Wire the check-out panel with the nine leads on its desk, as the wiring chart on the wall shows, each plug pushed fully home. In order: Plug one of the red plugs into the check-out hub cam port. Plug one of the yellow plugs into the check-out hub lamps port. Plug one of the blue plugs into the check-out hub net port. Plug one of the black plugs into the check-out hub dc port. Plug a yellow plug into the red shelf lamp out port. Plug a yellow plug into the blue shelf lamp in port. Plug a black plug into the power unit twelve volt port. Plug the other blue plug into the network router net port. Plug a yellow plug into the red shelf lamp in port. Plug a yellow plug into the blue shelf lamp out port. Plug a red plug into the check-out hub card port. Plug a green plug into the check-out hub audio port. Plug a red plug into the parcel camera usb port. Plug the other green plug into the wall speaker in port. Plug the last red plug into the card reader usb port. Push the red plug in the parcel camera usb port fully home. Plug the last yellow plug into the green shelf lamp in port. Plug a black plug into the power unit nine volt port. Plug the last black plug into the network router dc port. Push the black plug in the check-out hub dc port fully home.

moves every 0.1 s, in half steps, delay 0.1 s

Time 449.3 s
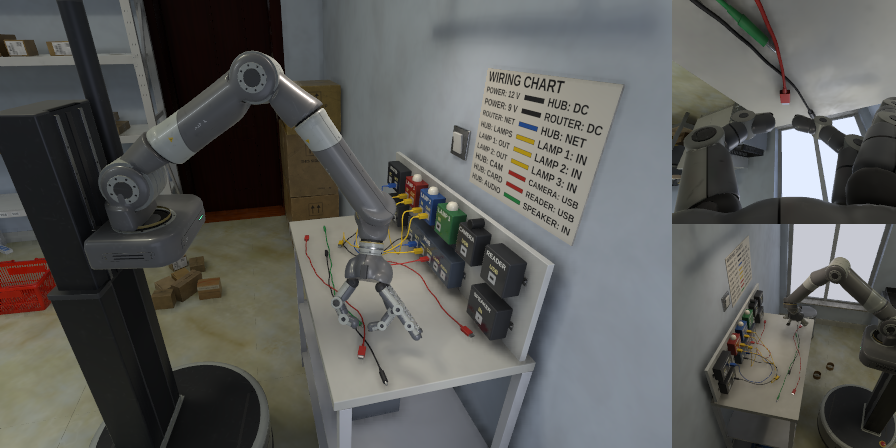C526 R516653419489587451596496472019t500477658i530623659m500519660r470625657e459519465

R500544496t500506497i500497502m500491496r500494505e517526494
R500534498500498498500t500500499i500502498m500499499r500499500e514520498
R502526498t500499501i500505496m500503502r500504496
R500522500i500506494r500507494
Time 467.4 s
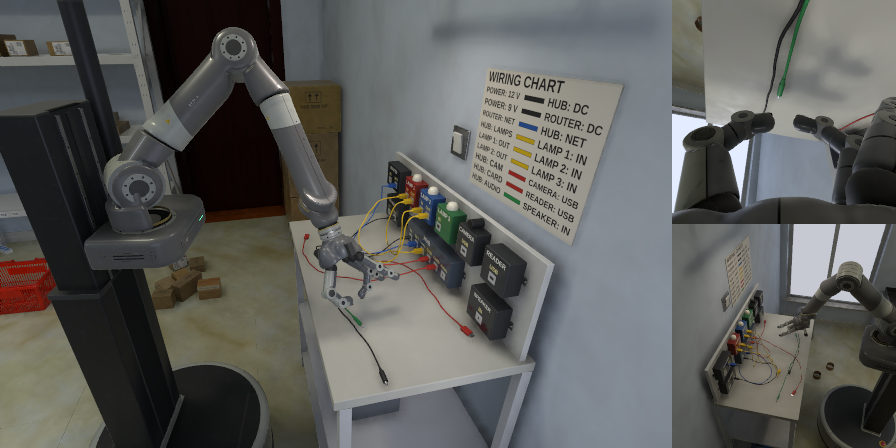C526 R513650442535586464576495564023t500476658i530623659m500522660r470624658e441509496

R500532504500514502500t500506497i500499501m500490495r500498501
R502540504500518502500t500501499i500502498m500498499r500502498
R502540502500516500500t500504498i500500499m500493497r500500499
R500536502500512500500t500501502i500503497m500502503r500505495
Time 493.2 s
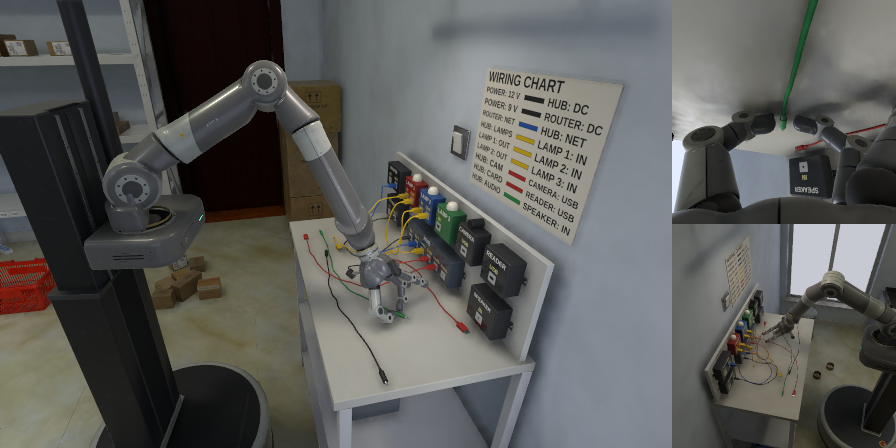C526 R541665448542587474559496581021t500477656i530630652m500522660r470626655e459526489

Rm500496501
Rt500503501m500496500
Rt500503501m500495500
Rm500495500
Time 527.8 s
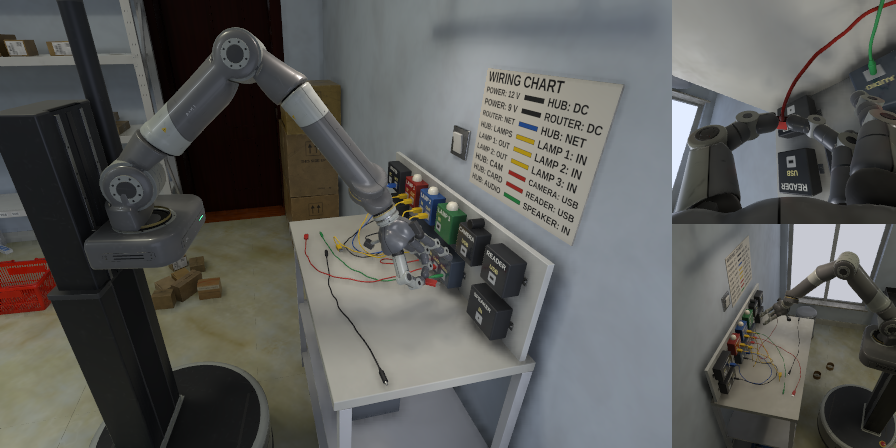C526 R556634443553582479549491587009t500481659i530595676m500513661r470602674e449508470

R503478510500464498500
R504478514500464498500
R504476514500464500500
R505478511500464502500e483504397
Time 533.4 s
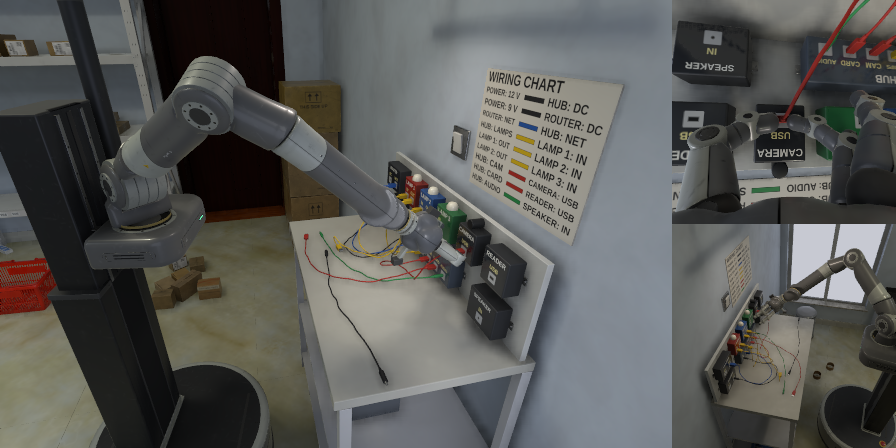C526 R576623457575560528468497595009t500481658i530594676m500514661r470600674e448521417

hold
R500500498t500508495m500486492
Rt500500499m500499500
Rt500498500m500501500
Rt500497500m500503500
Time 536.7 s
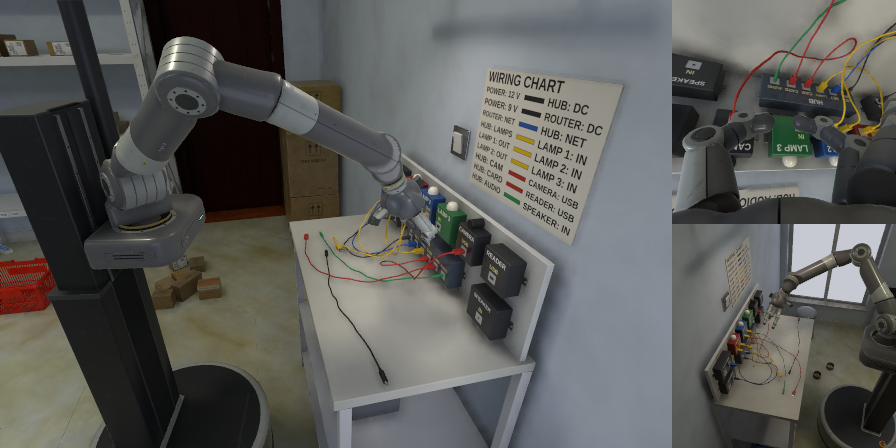C526 R555614470544585529454494588022t500476658i530624657m500521660r470623659e441514416

R437526580500466500500
R437526578500466500500
R437524578500468502500
R437526578500468502500
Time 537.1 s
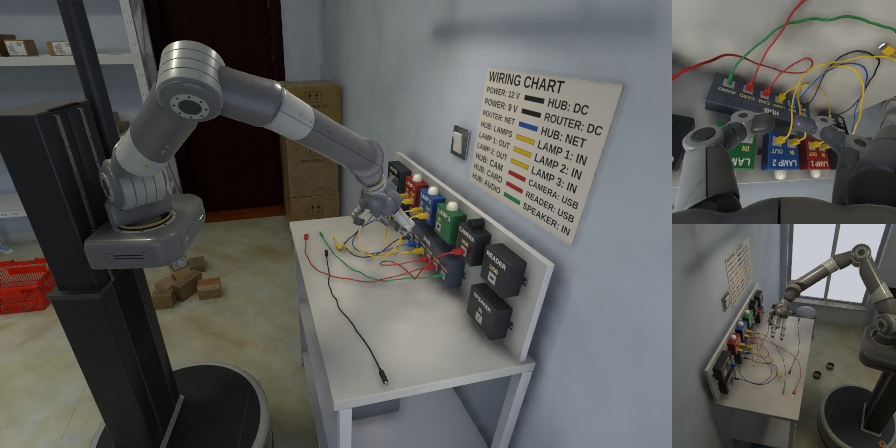C526 R539621490535585540431495572022t500476658i530624657m500521660r470623659e442516415

R437526580500466500500
R439526578500466500500
R437526578498468502500
R437526580498468502500
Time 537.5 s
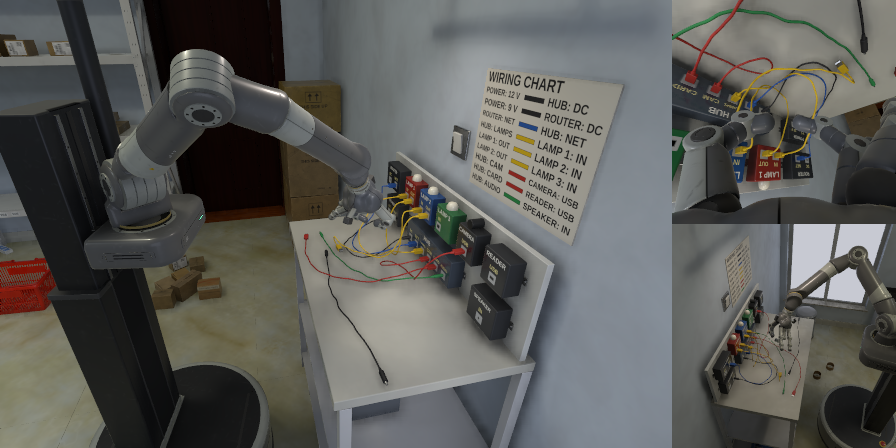C526 R525627507524585546415495552022t500476658i530624657m500521660r470623659e446519417

R439526580500468500500
R439526578500468500500
R437524578500468500500
R437524580500468500500
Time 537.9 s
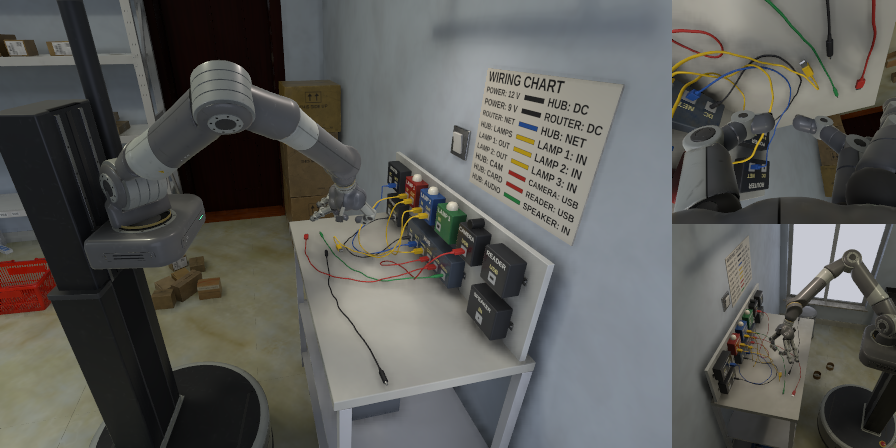C526 R511632525511586550405495530022t500476658i530624657m500521660r470623659e452523422

R437526580500468500500
R437526578500468500500
R439524578500468500500
R442526573498468500500
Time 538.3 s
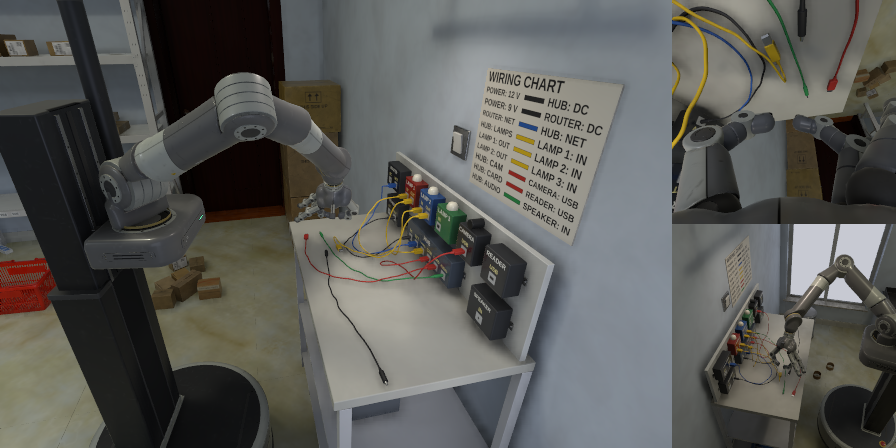C526 R497638543499586551400496506022t500476658i530624657m500521660r470623659e460529431

R454534556498476500500
R470540536500486500500
R486534516
R497526504502498500500
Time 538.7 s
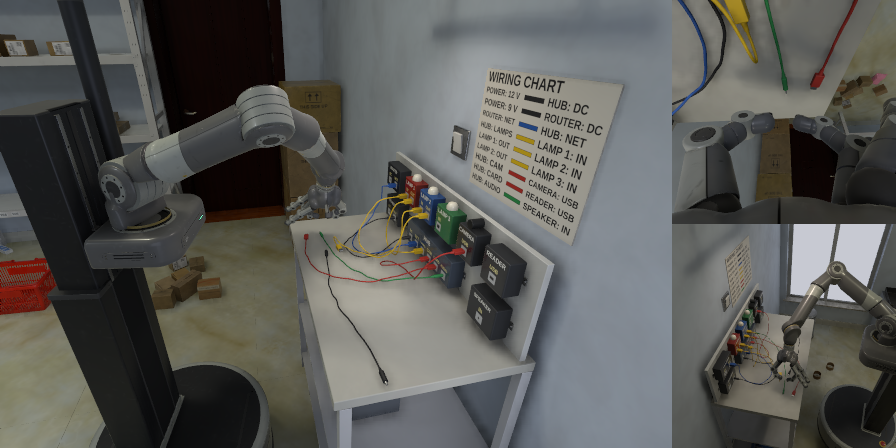C526 R487646556490587549401496487022t500476658i530624657m500521660r470623659e466535441

R500516500
R500510498
hold
hold
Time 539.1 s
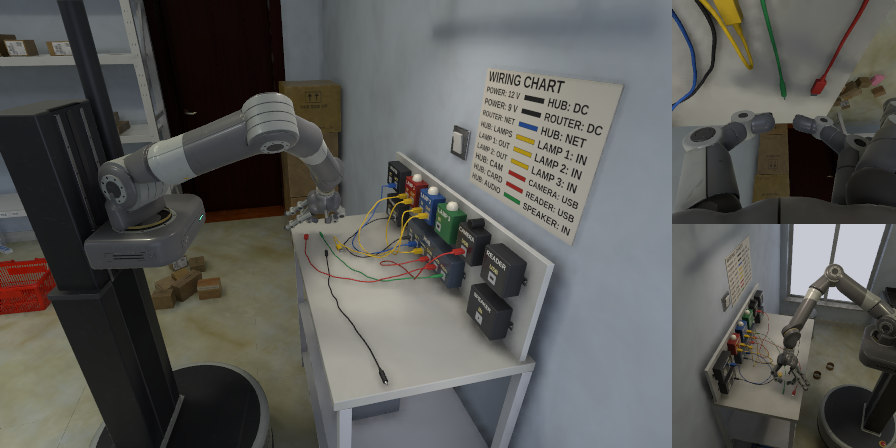C526 R486650556489586549401496486022t500476658i530624657m500521660r470623659e468538442

hold
R502514500498496500500
R502530500498492500500
R500544502500488500500
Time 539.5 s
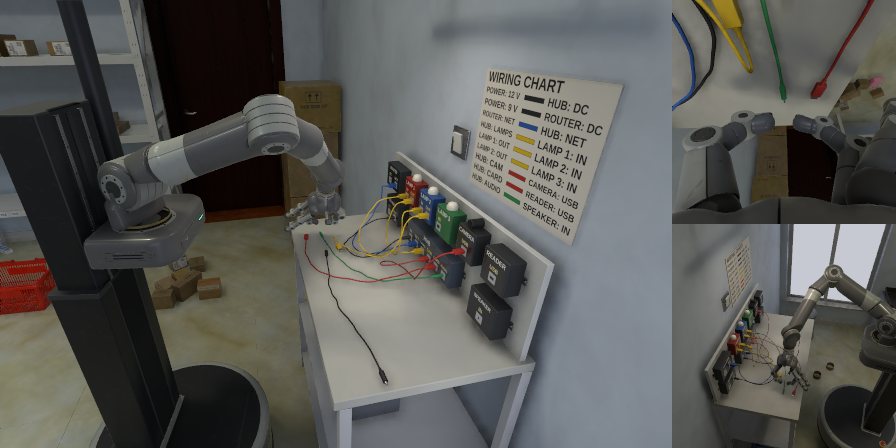C526 R486652556488587548401496484022t500476658i530624657m500521660r470623659e468539442

R500550502500486500500
R500546502500490500500
R500536500500494500500
R500526500
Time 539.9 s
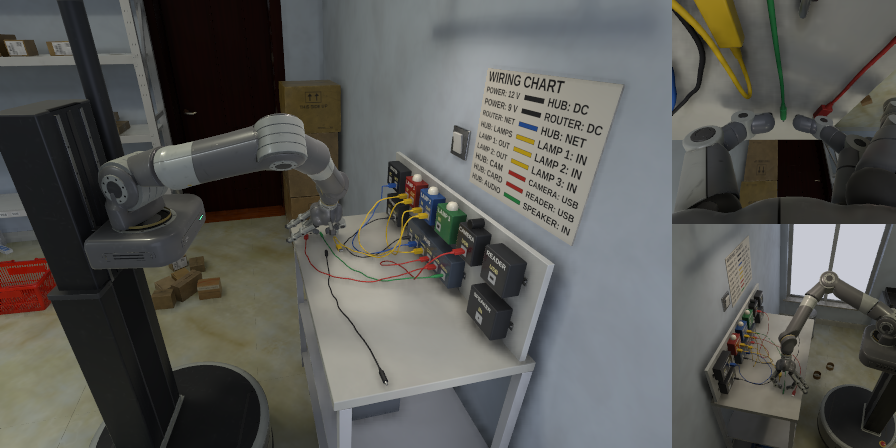C526 R487662556484587547403495476022t500476658i530624657m500521660r470623659e472548444

R500520500
R500514500
R498510498
hold
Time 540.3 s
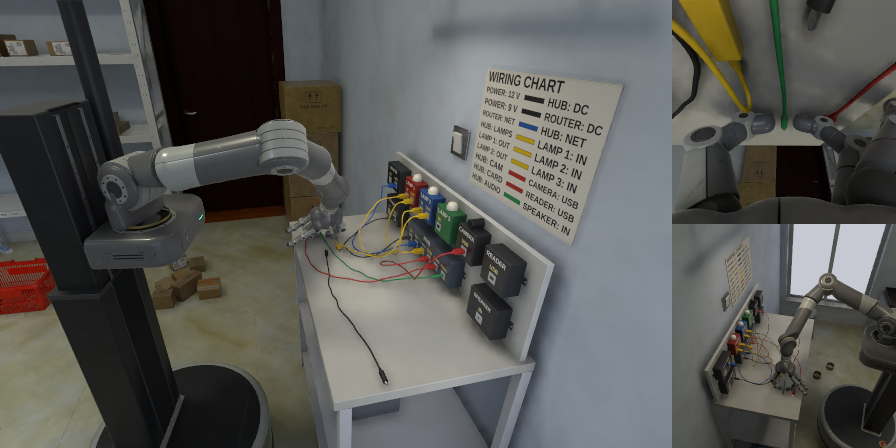C526 R487665557484587547403496475021t500477657i530624657m500521660r470623659e473551445

Rt500499502
hold
Rm500501500
Rt500502502m500496500r500502498
Rt500504501m500495500
Rm500495500
Rm500495500
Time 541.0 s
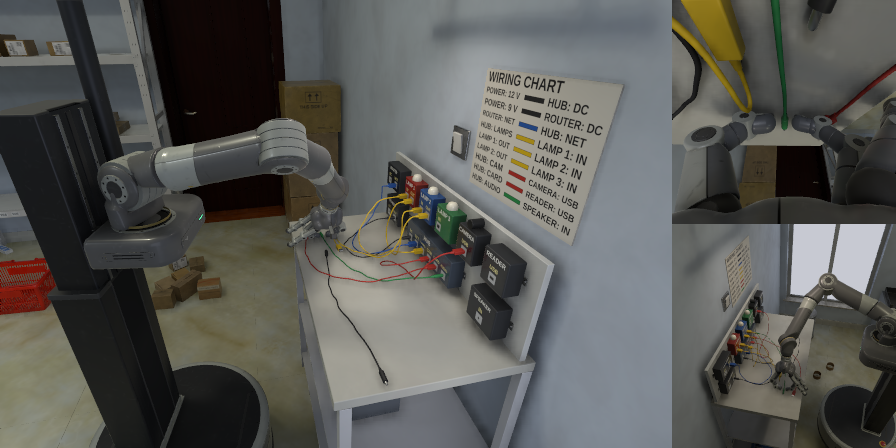C526 R487665557485587547403497475017t500478657i530624657m500519660r470622659e473551445

Rt500503501m500495500
Rm500495500
Rt500498501m500495500
Rm500495500
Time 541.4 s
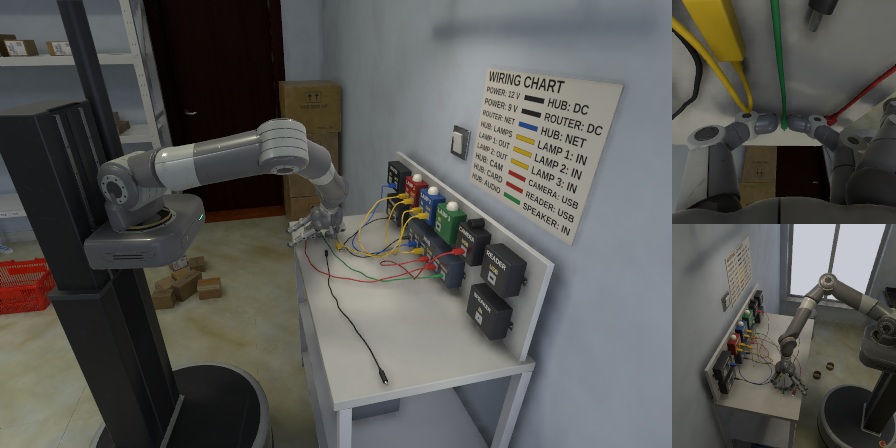C526 R487665557485587547403497475009t500481657i530624657m500513660r470622660e473551445

Rm500495500
Rt500505499i500498503m500493496r500501499
Rt500511496i500495505m500485490r500498502
Rt500516493i500493506m500480485r500494505
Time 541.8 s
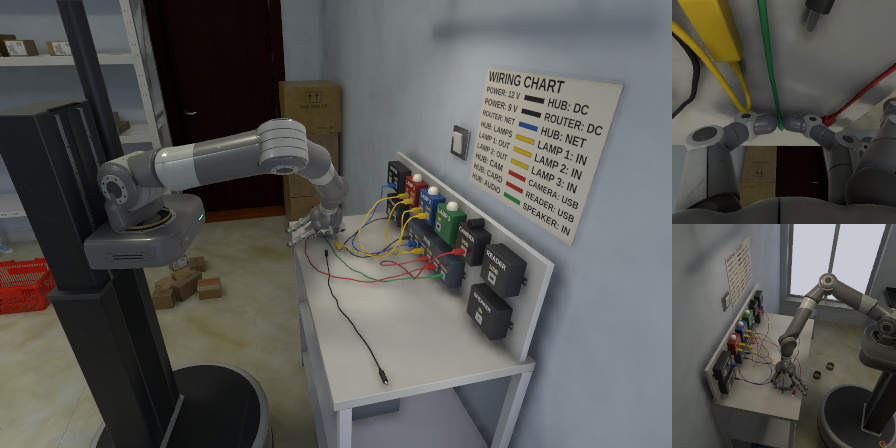C526 R487665557485587547403496475004t500480656i530624657m500507659r470622660e473551445

Ri500492506r500492506
R496500498t500516493i500492506m500479485r500491506
R496490498i500492506m500478485r500493505
R500476500i500492506m500478484r500492505
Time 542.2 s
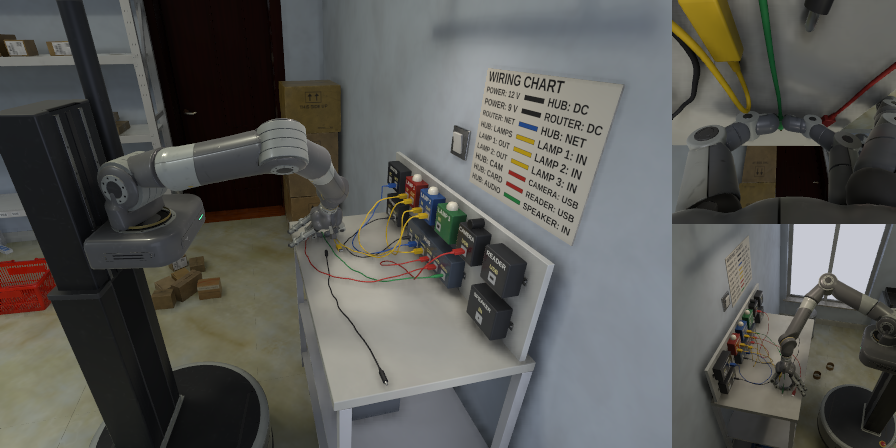C526 R486665556484587547403496475003t500482657i530618662m500508660r470613667e473551445

R502464500i500492505m500477483r500492505
R500456500t500511493i500492505m500481487r500492504
R500452500t500508495i500492505m500486491r500492504e490480487
R500458500t500506496i500492505m500489493r500493503
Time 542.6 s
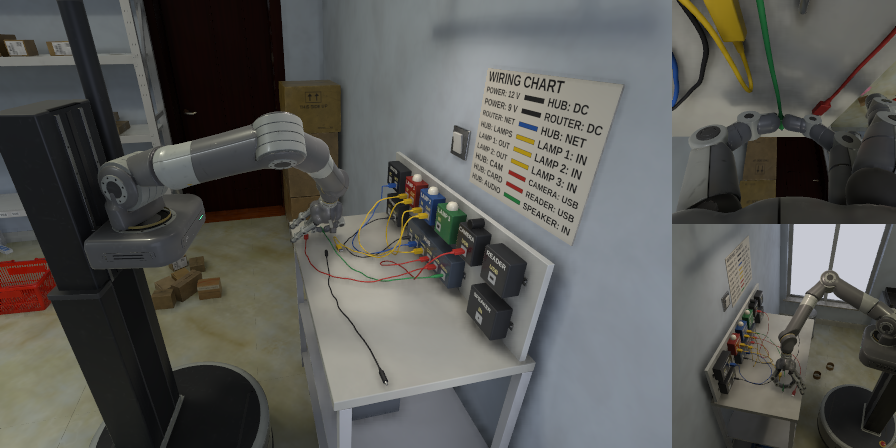C526 R486658556484587547403496475002t500483658i530609669m500508660r470604672e471547444

R498472500i500492505r500493503
R498486500i500492504
R500496500
hold
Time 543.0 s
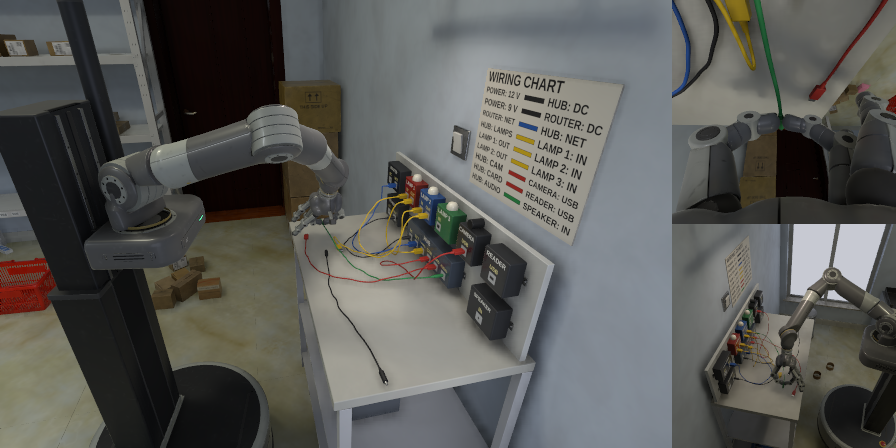C526 R486651556484587547403496475002t500483658i530599674m500508660r470595676e470543442

Ri500497501
R500500498
R505498487500504500500
R509494471500508500500
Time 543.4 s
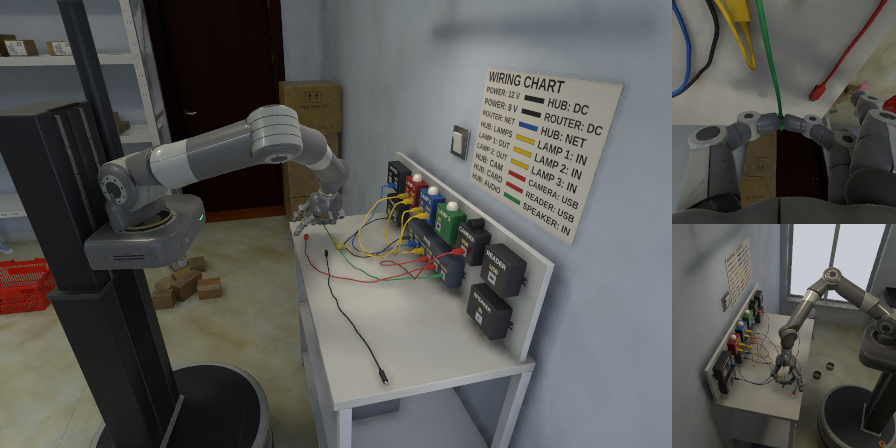C526 R486651556484587547403495476002t500483658i530594676m500508660r470595676e470544442

R516492450500514500500
R520490433500518502500
R526486418500522500500
R527484408500524500500
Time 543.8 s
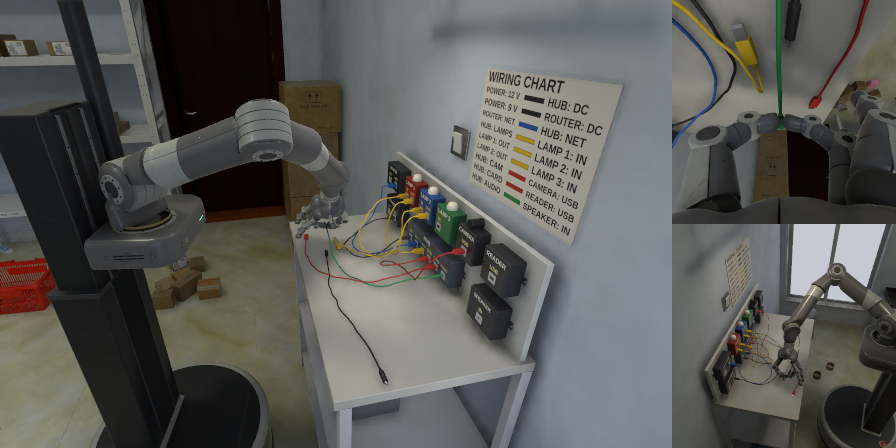C526 R490649544489587549401495487002t500483658i530594676m500508660r470595676e466540433

R529484404498526500500
R531486404498526500500
R531488404500526502500t500508495m500488492
R533490403500526502500t500507496m500489493
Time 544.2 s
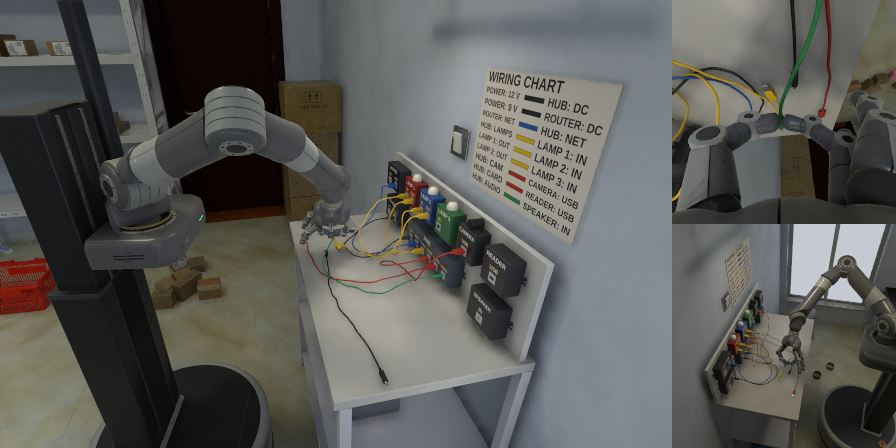C526 R497646523500587549400495507002t500483658i530594676m500508660r470595676e456532419

R537496405498526500500
R537500407498526500500
R539502407500524500500
R541502406500526500500
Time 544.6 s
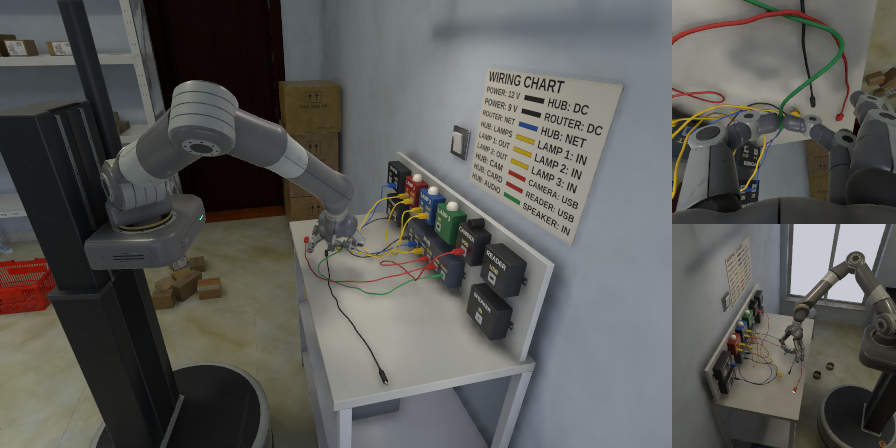C526 R505645502509587548404495527002t500483658i530594676m500508660r470595676e447529408

R541502406500526500500
R537502409498526500500
R537504407498526500500
R541502406500526500500t500508495
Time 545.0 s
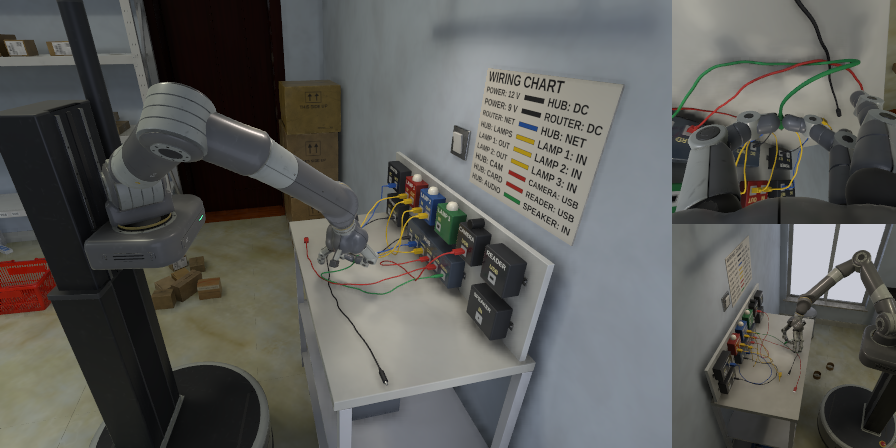C526 R514646481518587545411495546002t500483658i530594676m500508660r470595676e439529399

R539502409500526500500t500507496
R539504407498526500500
R539502407498526500500
R541502408498526500500
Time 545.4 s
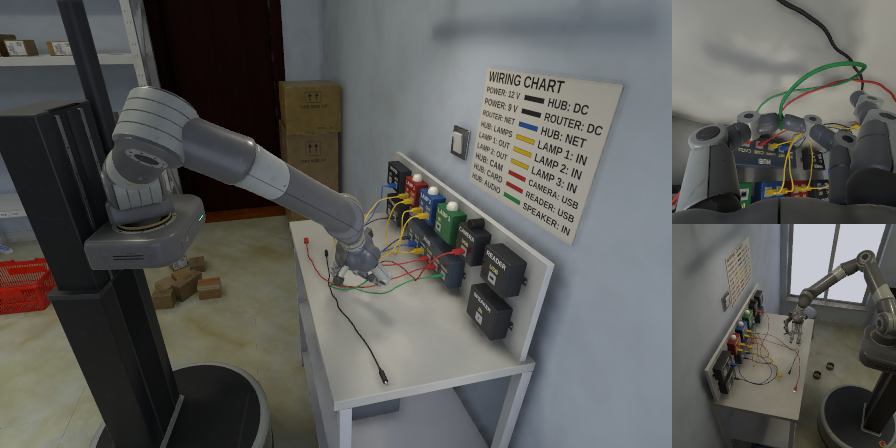C526 R523646460526587541422494562002t500483658i530594676m500508660r470595676e433530394

R541502406498526500500
R539502409500526500500t500508495m500487492
R539502409500526498500t500507496m500490494
R539502407498526498500
